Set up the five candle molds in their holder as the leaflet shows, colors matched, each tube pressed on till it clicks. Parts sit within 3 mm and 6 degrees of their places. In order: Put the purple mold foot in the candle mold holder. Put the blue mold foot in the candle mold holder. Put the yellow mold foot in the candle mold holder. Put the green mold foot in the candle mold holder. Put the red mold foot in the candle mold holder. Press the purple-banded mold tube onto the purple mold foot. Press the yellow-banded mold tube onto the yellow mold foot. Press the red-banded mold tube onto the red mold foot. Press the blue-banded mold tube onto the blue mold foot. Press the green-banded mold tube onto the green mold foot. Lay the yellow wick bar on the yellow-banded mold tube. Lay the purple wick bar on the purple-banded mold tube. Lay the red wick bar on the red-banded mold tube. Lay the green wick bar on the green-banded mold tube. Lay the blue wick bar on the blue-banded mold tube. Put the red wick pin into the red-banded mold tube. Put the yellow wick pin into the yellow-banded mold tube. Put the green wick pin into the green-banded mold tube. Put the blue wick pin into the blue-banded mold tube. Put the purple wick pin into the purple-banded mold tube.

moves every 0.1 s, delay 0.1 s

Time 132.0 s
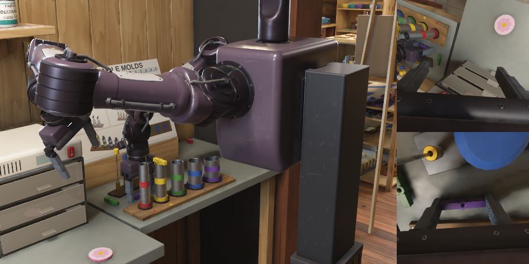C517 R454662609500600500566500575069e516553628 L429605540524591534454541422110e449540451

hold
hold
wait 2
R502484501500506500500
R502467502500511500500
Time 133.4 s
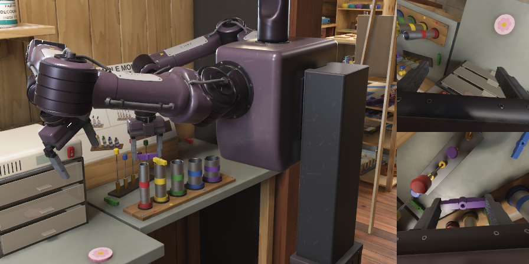C517 R461634626500600500595500531069e529540640 L428605540524591534454541422110e449540451

R538481521500519499500e532484516
R537482520500518499500e532483513
R538482518500518500500e534483511
R540483517500519500500e537485510
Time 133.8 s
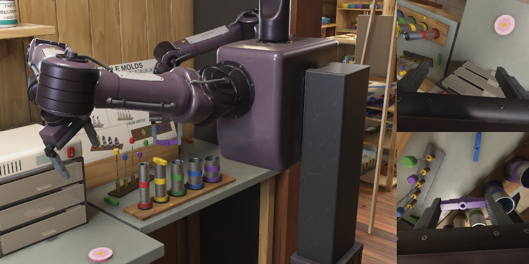C517 R477625635500600500600500502069e545533649 L429605540524591534454541422110e449540451

R541483516500519499500e537490509
R542483514499519499500e538495508
R543485509500518500500e540491504
R543489502500518500500e539495503
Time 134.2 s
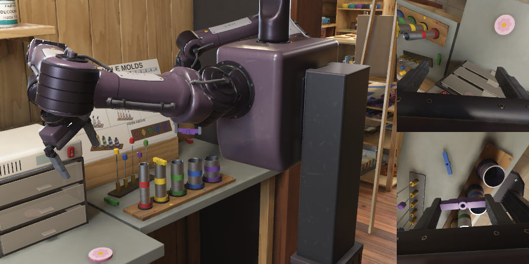C517 R495618642500600500596500473069e563529653 L429605540524591534454541422110e449540451

R539503495500519499500e531504504
R533519492500519499500e522512505
R521533494500518500500e509517506
R511539497500518500500e499522507
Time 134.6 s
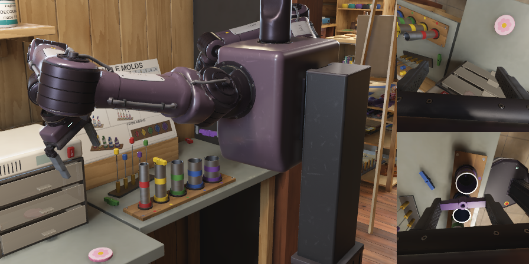C517 R510622640500600500585500447069e578530655 L429605540524591534454541422110e449540451

R505536498500515500500
R503528499500512500500
R502515499
hold
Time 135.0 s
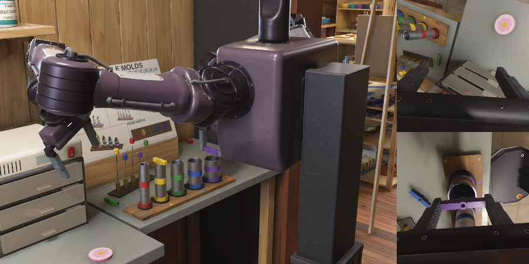C517 R512637639501600500572499431069e577538657 L428605540524591533454541422110e449540451

hold
hold
hold
hold
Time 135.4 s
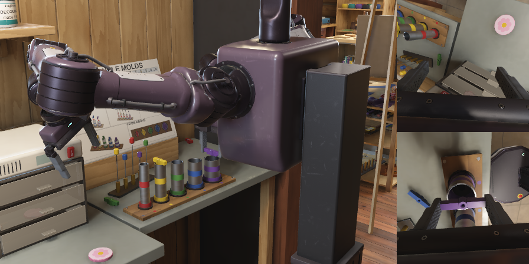C517 R512637639500600500572500431069e577538658 L429605540524591534454541422110e449540451

hold
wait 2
R500502500500501501500
R500505501
R501507501
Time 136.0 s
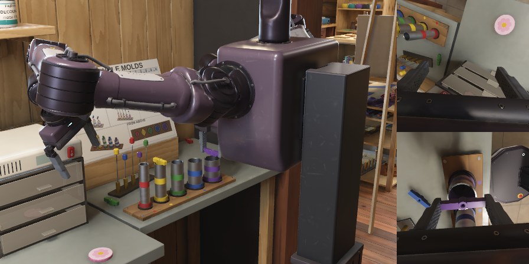C517 R512637639500600500572500430069e577538658 L429605540524591534454541422110e449540451

R500507501
R500506500
R501505500
R502503499
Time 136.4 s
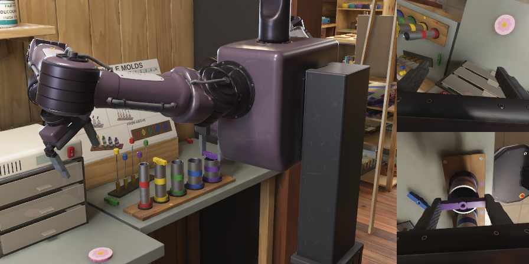C517 R511640640500600500572500430069e576540658 L429605540524591534454541422110e449540451

hold
hold
R501500500
R501500500500500500512
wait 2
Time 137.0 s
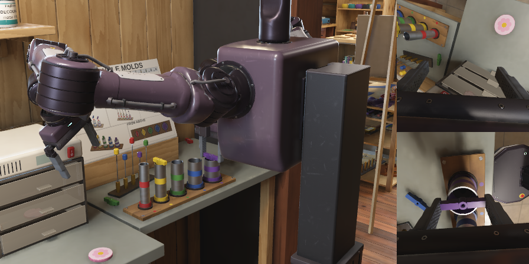C517 R511641639500600500572500430069e576540658 L429605540524591534454541422110e449540451

hold
hold
hold
hold
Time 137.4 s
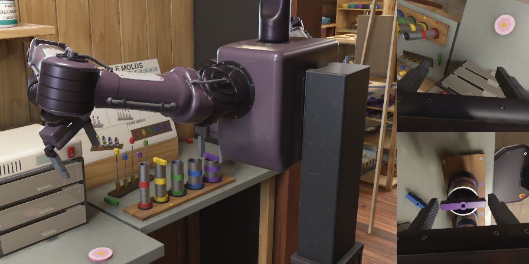C517 R511641639500600500572500430081e576540658 L429605540524591534454541422110e449540451

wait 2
R501484502501498501460
R500469508502494502460
R496467523504489503460
R494473538506485503500e509489497
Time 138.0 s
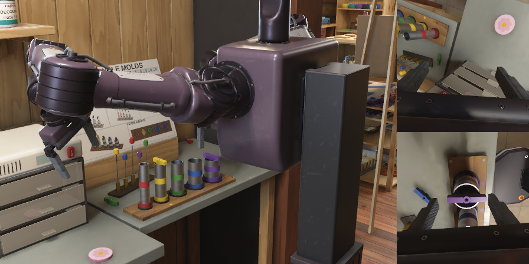C517 R511633642498600502576503435077e579538658 L428605540524591534454541422110e449540451

R492481549507484503463e505491497
R491489553508484503500e502495498
R490495555508484502500
R491497555509483502500
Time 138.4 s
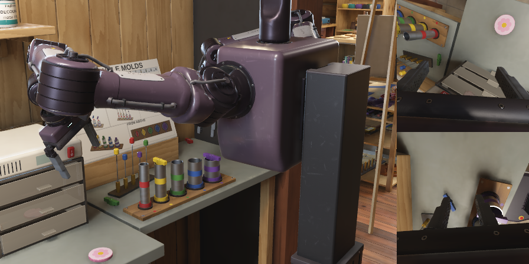C517 R507626664492599511589513456041e583535656 L429605540524591534454541422110e449540451

R491499554509483502500e497506502
R491499555509484502500e496513504
R491499555510484501500e493513504
R491499554510484501500
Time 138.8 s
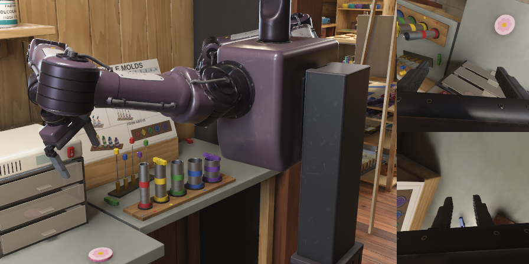C517 R502625688485597521596519482033e582537657 L429605540524591534454541422110e449540451

R490499554510484501500
R490499554510484500500e483509502
R490499554511484500500
R490500553511485500500
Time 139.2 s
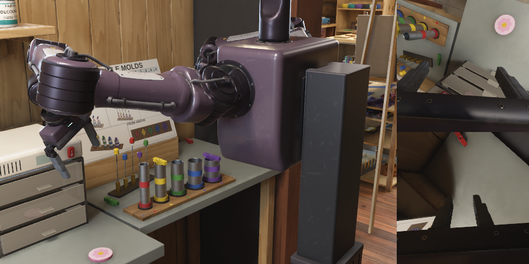C517 R497625712479593530598519508033e577540658 L429605540524591534454541422110e449539451

R490504553511485499500
R491510552512485498500e468519499
R491520548512485498500e466528498
R492529541512486498500e465538495
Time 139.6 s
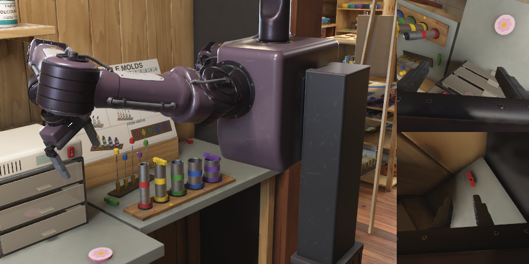C517 R493628736473588540593514533033e566546658 L429605540524591534454541422110e449540451

R494538530512486498500e470540493
R496543519511487498500
R498536508509490498500
R499527501507493499500
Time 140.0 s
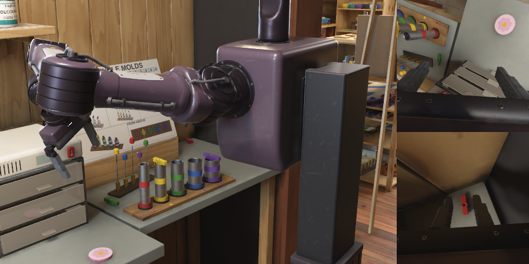C517 R490645749468582547585503553033e554561656 L429605540524591533454541422110e449540451

R500515498504496500500
hold
hold
hold
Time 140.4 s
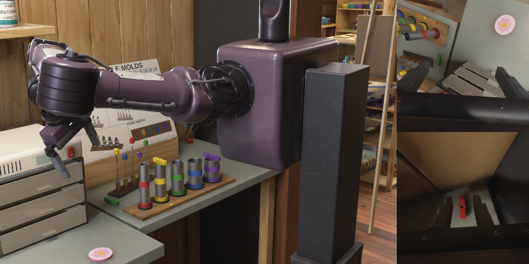C517 R490651749466580549582500557033e553567654 L429605540524591534454541422110e449540451

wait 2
R502499497
R502498496
hold
R502498497
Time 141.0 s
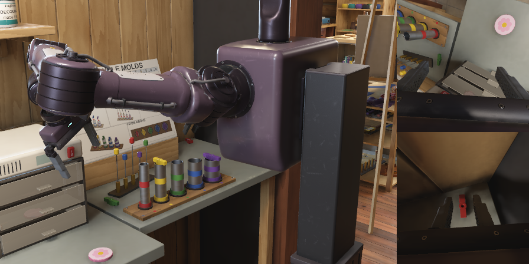C517 R490651749466580549582500557033e553566655 L429605540524591533454541422110e449540451

hold
hold
R500508498
R500517497501499500500
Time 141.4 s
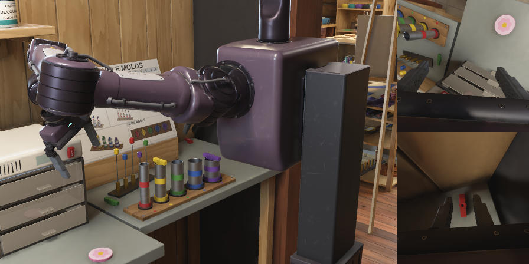C517 R490650749466580549582500557033e554566655 L429605540524591534454541422110e449540451

R500521497
R501517499
R501509497
R502501497
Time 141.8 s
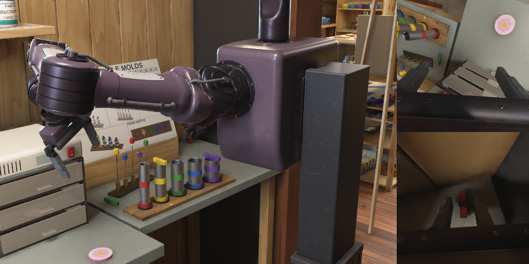C517 R489659749465580549582500558033e547575650 L429605540524591533454541422110e449540451

hold
hold
hold
hold
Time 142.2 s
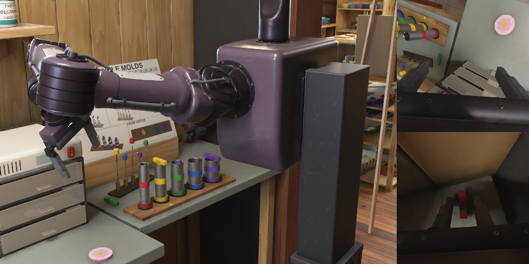C517 R489660749465580550582500558033e546577649 L429605540524591534454541422110e449540451

R503497496
hold
hold
hold
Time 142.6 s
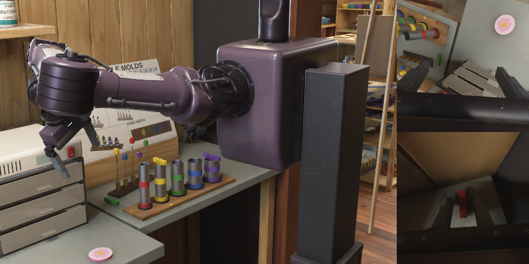C517 R489659748465580550582500557033e548575651 L429605540524591534454541422110e449540451

hold
hold
R502498497500500500467
hold
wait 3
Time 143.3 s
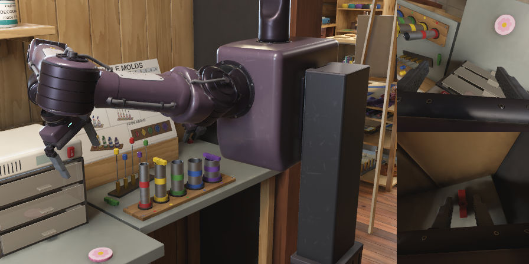C517 R489659748466580550582500557026e548576651 L429605540524591534454541422110e449540451

hold
hold
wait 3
R503487493
R502475489
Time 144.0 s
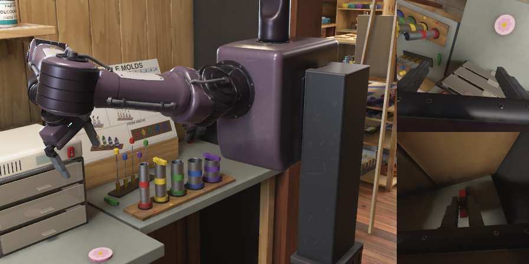C517 R489659748466580550582500557014e548576651 L429605540524591534454541422110e449540451

R502470482500499500500e533471515
R501474471499498500500e536479511
R500474464499498500500e536483508
R499475457500498500500e533484505
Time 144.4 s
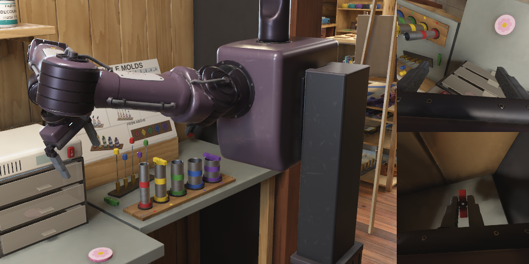C517 R490649741465580549581500558014e565562658 L429605540524591534454541422110e449540451

R499476452500498500500
R499478449500498500500
R499480449499498500500
R499481449499498500500
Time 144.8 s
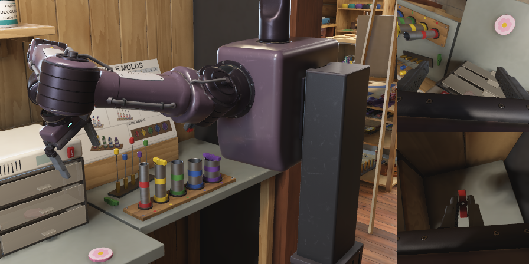C517 R489638721464579549579499561014e580555659 L429605540524591533454541422110e449540451

R499482448499498500500
R500482448499498500500
R499481449500498500500
R499482448500498499500e498492500
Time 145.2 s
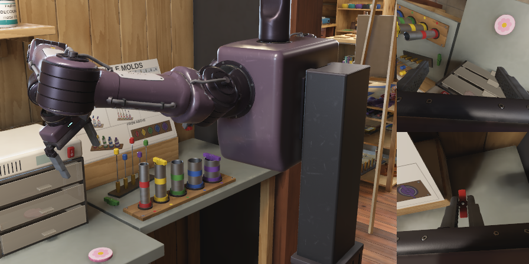C517 R489630699462579547577500563014e588553659 L429605540524591533454541422110e449540451

R498483448499498499500e493489500
R497484448499498500500
R495485447499498500500
R493487447e473488502
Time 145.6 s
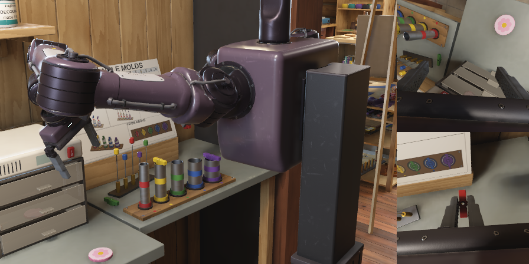C517 R488622676460579546575500566014e588549658 L429605540524591533454541422110e449540451

R491489447500498499500e465485501
R489491447500498499500e458485499
R487492447499498500500e453477494
R485494447499498500500e446466486
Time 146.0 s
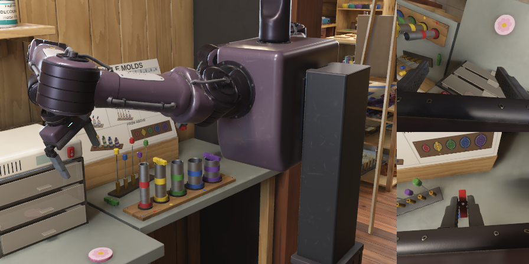C517 R484617653459579545573500568014e575544659 L429605540524591533454541422110e449540451

R484496448500498500500e443461478
R483497448500498500500e442461469
R482498449e445462461
R482499450499498499500e449469456
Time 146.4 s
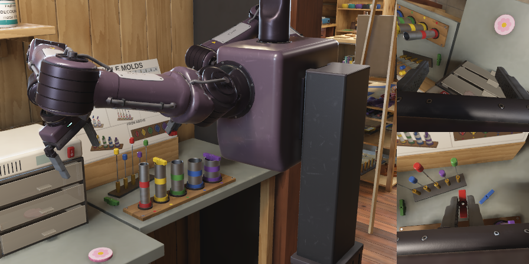C517 R477615630457579543571500571014e551527649 L428605540524591533454541422110e449539451

R482499450e455476453
R482499449500499500500e458481449
R482501450e463488449
R482503452e467498456
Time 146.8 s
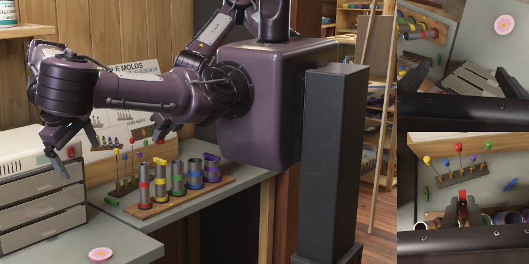C517 R468615608457580542570499572014e531515628 L428605540524591533454541421110e449540451

R484505456e472507464
R489509468e478511473
R494511480
R498507491
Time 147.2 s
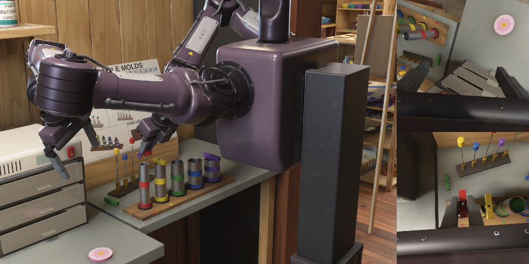C517 R461617590457580543570499572014e518517611 L428605540524591534454541422110e449539451

hold
hold
hold
R501499500
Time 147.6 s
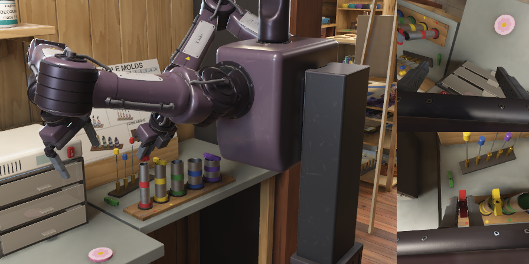C517 R460619587457580542570499572014e516518609 L429605540524591534454541422110e449539451

hold
R501500501
R500500503
hold
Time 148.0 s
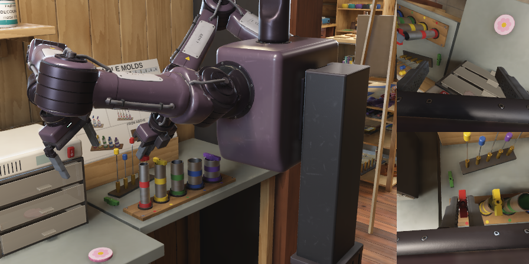C517 R460619587457580542570499572014e516518609 L428605540524591534454541422110e449539451

hold
R502500500
hold
hold
R502501500
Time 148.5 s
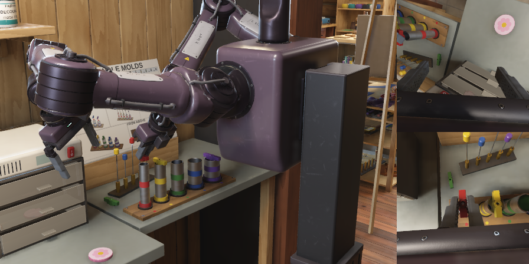C517 R460620588457580542570499572014e516518609 L428605540524591534454541422110e449539451

R503504500
R503506500
R502506499
R501506499
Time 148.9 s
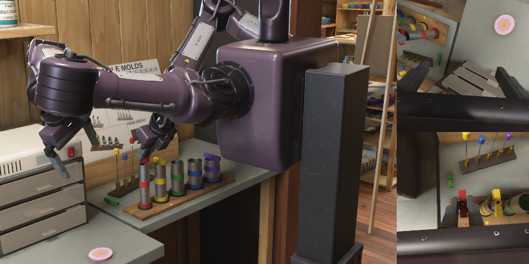C517 R460621588457580542570499572014e516519609 L428605540524591534454541422110e449539451

R502506500
R502504501499500501500
hold
hold
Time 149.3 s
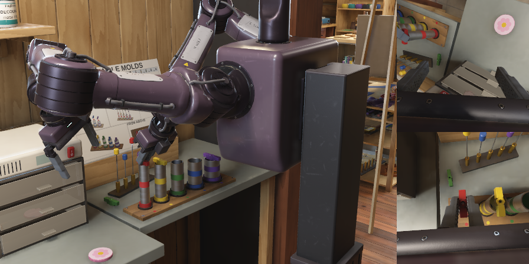C517 R460623588456580542570500572014e515521609 L428605540524591534454541422110e449539451

hold
R501500500500500500500
hold
hold
